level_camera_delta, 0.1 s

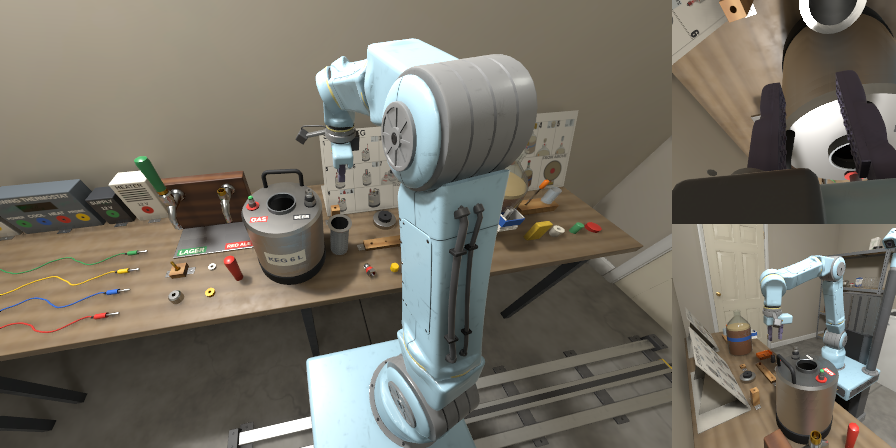R 12 347 520, 2 100 4, 8 3 -100, 30. Camera 633, 0 73 68, 100 0 0

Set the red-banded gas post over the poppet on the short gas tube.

R517509506501454500500
